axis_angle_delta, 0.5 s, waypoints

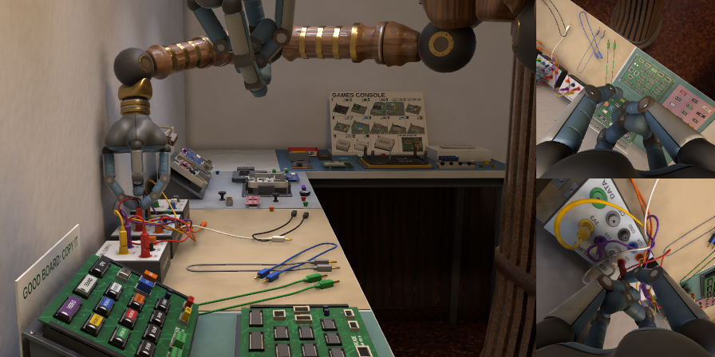R 766 -64 106, -4 27 -96, -13 95 28, 0, tips 0 20 148, 10 2 174, 0 -24 107, -11 2 174. L 541 365 367, -23 -29 -93, -95 25 15, 0, tips 0 -20 150, 20 0 179, 0 24 108, -20 0 179. Base. Camera 581 1174 383, -6 -98 -18, -100 6 0

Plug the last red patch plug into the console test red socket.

right position: -0.1 -0.3 -3.2; rotation: -0.85 0.52 0.04 0.2; thumb: 0.0 0.5 -0.5; index: -1.8 -0.2 -1.2; middle: 0.0 -0.2 0.6; ring: 1.9 -0.1 -1.3
left position: 0.0 0.0 0.0; thumb: 0.0 -0.6 -0.9; index: 0.1 0.0 0.0; middle: 0.0 0.2 0.5; ring: 0.0 0.0 -0.1
base: 0.0 0.0 0.0
